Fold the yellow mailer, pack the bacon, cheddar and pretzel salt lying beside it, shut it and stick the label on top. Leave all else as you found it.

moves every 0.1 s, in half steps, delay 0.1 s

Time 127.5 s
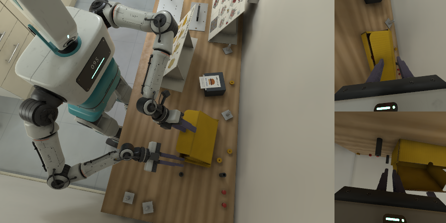C571 R508732266591539487516495599016e375710251 L516713302565574484572433482049e489638381

R540518488524484545500
R547518493527482546500e592446480
R551518497530480549500e606460502
R544516507527482540500
R525522513516488521500
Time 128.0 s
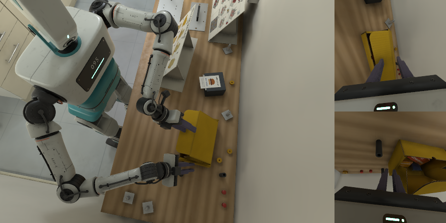C571 R520737262566574514506476597016e399692240 L516713302565574484572433482048e489638381

R508532509507496507500
R501534504
R500528503500500500500
hold
R499524501
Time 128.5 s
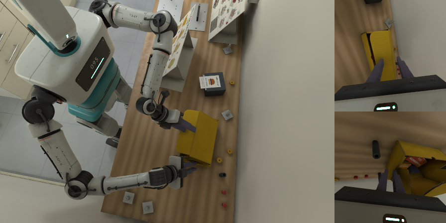C571 R522741264562576520504471596016e406692243 L515712302565574484572433482048e489638381

hold
hold
L506526498504502510500
L510550496504502520500
L517556495506500524500
L522552494506500524500e503528497
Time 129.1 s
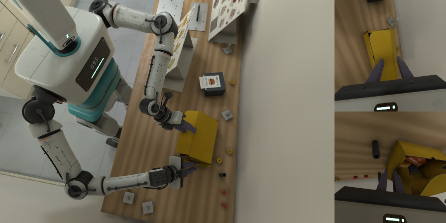C571 R522741264562576521504471596016e406692243 L516717301559579485577439480048e490641382

L526548493507500526500
L529544493506500522500
L517542495501500504500
L503540500497500487500
L486536505497500487497
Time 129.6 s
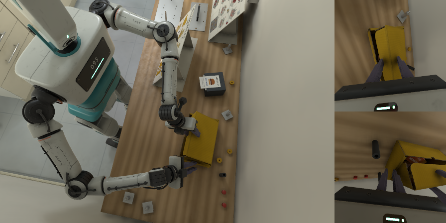C571 R523741264562576521503471596016e406692243 L521729300543589489587455478049e490649380

L476536506500500497508
L470536508502500509500
L465536509503500516500
L471534507503500513500
L481532503e498508494
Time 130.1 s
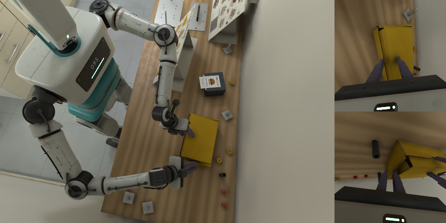C571 R523741264562576521503471596017e406692243 L514738302544589488586455478048e491653380

L489530502501500504500
L493524501
L497514500
L501506499
L501504499
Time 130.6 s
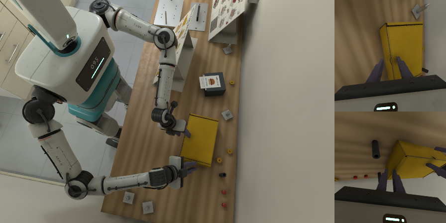C571 R523741264562576521503471596016e406692243 L511744303541591489588458478048e490656379

hold
R497518500497500505517 L501498499500500500460
R499488501496500504500 L501466499500500500460
R498456510494498500500 L504432504499498501460
R504442544485486489500 L504418526493488507463
R507458577473472481500 L505420554488476513500e526448568
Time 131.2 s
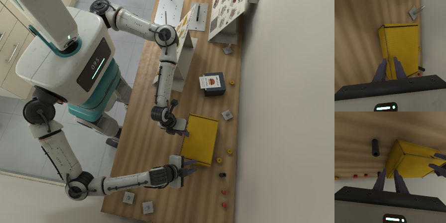C571 R523737265561577520503473596034e407691242 L511737303541591489588458478016e491651381

R508482605465464475500 L508426576482464519500
R510492620461460471500 L510428587478456520500
R508496627459456469500 L510428593477454523500
R509494625458456468500 L509428594476454524500
R508494624459456469500e529516530 L510428593476454524500
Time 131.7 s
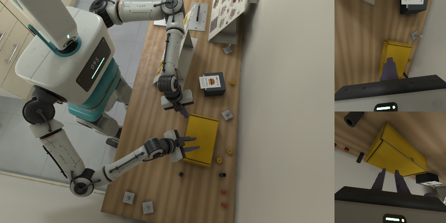C571 R525731293572567519467509594034e410694246 L513716323530594484595472516000e498641408

R507494625459456469500e535514533 L510430593477454523500
R508492627459458469500e539514541 L510428593477454523500
R506494628459458469500 L510428593477454523500
R505494626459456469500 L513426593477454523500
R505496626459456469500 L512428591477454526500e453498601
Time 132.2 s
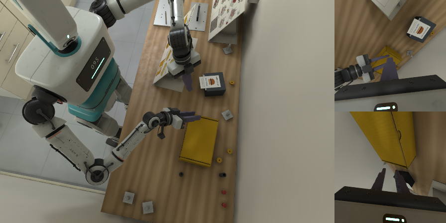C571 R527729328581553526444555561034e420698257 L516696349520594472581500558000e493638442

R505496626459456469500 L512426591476454524500e448498592
R504496625461458471500 L512426591477454523500
R503504615465462470500 L513426590477454523500
R505518599469468468500 L513432584479458521500
R513544566481480466500 L508458551488474513500
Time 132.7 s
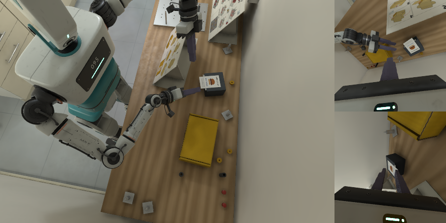C571 R528729363581542541450586511034e433698272 L519675374515590458546531583000e479639467

R513564536492492464500 L503486516
R506554513500496476500 L501500499
R499524501 L500502497500500500500
hold
R500502497500502500500
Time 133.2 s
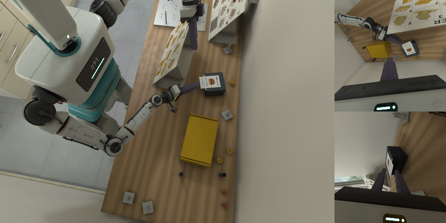C571 R531740373585526546472596498034e426711285 L520669380515588455534538586000e476640471

hold
hold
R523506511
R544514522
R543512521
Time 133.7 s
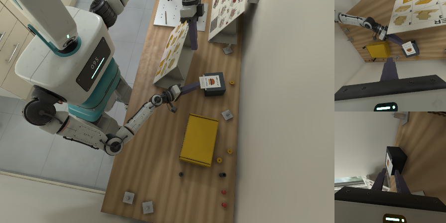C571 R533740374585526546472596498034e427711287 L520669380515588455534538586000e476640471

R529510514
R515504508
hold
hold
hold
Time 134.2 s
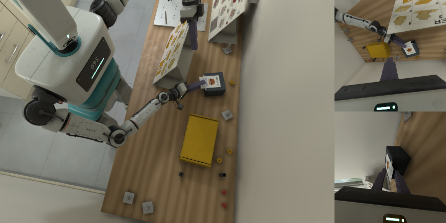C571 R540742378585526546472596498034e430710295 L520669380515588455534538586000e476640471

R499500499500500500466
hold
hold
hold
hold
hold
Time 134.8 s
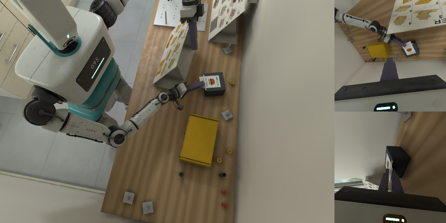C571 R539742377585526546472596498002e430710294 L520669380515588455534538586000e476640471

R500508500
hold
R500494500500500506500
R500472500499500508500
R496446493500504506500
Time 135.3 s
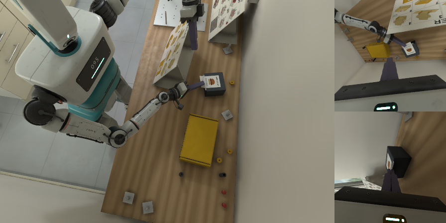C571 R540740377585527546470595498000e431709293 L520670380515588455534539586000e476640471

R490432480499510501500
R485438459499512499500 L507514478
R481464431499510496500 L519542437496502498500
R482484407499510493500 L527560407493502498500
R478494397499512493500 L527564398493502498500e543500446
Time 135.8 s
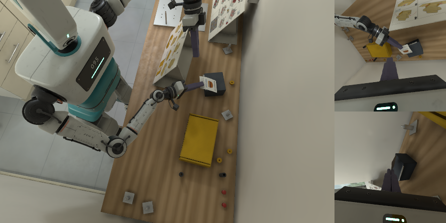C571 R536726366588527538471596499000e433703281 L523676371515587453535540585000e479640468

R477496395501512492500 L526564400493502498500
R478496394501510492500 L527564401492502497500
R477498392501510492500 L529566400492500497500
R475498394499510490500e435502442 L529564400492500497500
R475496394498512491500 L527564401492502497500
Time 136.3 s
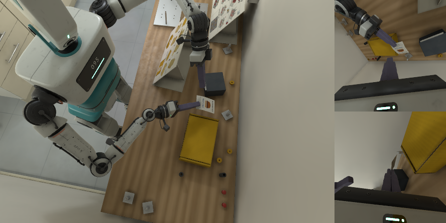C571 R529725336594521528478597502000e417707263 L530693344515584448537545582000e491643450

R477494395499512493500 L529564400492502497500
R477496395501510492500 L529564400492502497500e525528416
R475498394499510490500 L529564400492500497500
R480506405499510493500 L526564405493500495500
R489522424502508496500 L521564415493500495500
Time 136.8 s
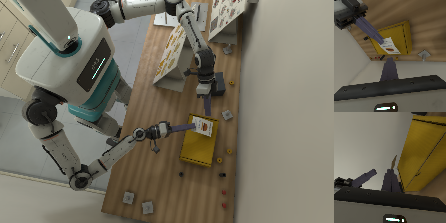C571 R522725307597514519486599502000e398706250 L537711316515580442539549578000e499651427

R496536450501506499500 L514564429
R500546479 L508562442
R500544497500502503500 L502560451499500499500
R496540501e496510514 L500562455
R496526501e495506510 L499548466
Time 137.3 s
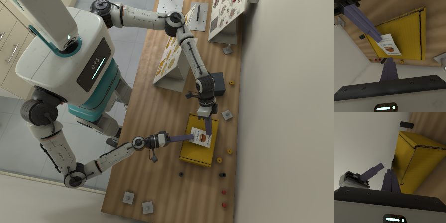C571 R521735298598514515485599504000e390711252 L539729299516578440540550576000e499663408

R499512501501500501500e497504505 L500522484
hold
hold
L500500500
hold
L500504500
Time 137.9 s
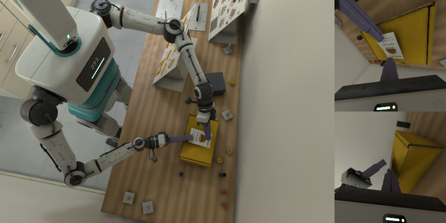C571 R520737298598515515485599504000e390711253 L539733295516578440540550576000e497666403

L500522500
L500538500
L500536500
L500526500
R499500501 L501516501
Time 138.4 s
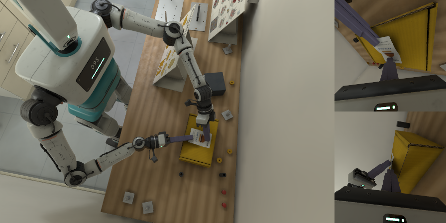C571 R521737298598515515485599504000e390711253 L539740295516578439541551576000e496670402

hold
hold
R501502499
hold
hold
hold
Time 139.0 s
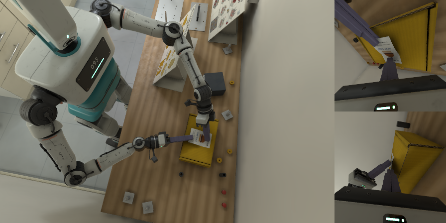C571 R521737298598515515485599504000e390712254 L539740295516578439541551576000e496670402

R501500499500500500514
hold
hold
hold
hold
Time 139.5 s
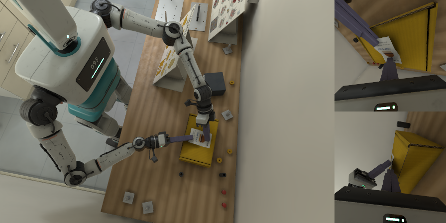C571 R521737298598514515485599504006e390711254 L539740295516578439541551576000e496670402

hold
R493500498
R473498497
R459486496
R460464500501500504500
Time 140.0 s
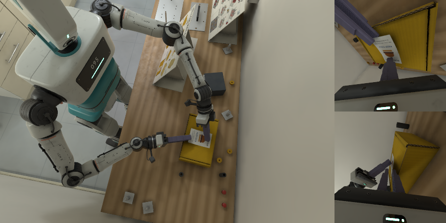C571 R516737298598515515485599504014e387711252 L539740295516578439541551576000e496670402

R467448505502500509500
R471436510502500509500
R477442510502500509500 L499510501
R488470505 L499496501
L490486504
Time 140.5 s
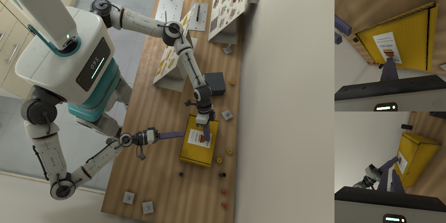C571 R508722300597521515478597506014e386699242 L539739295516578439541551576000e496670402

L470482508
L458488510
L461508510
L473520508
L487524503
